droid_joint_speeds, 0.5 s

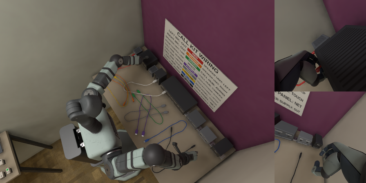R joints 144 7 -21 125 -17 19 5, 483 -297 208, 8 20 -98, 94 -34 1, 11, tips 14 23 90, 15 56 91, 6 37 62, -8 34 55. L joints 93 42 26 59 48 8 43, 506 583 37, 25 5 -97, 17 -99 -1, 1, tips 14 -29 90, 15 -47 92, 6 -38 52, -9 -37 47. Torso joints 812. Base. Camera 237 -323 1411, 9 41 -91, 91 -40 -9

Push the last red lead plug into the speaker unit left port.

[0.00, 0.00, 0.00, -0.01, 0.00, 0.00, 0.00, 0.87, 0.000, 0.000, 0.000, 0.000, 0.000, 0.000, 0.000, 0.000, 0.000, 0.000, 0.000, 0.000, -0.02, -0.02, 0.00, -0.05, 0.00, -0.03, -0.01, 1.00, -0.003, 0.000, 0.000, 0.000, 0.000, 0.000, 0.000, 0.000, 0.000, 0.000, 0.000, 0.000, 0.000, 0.000, 0.000, 0.000]
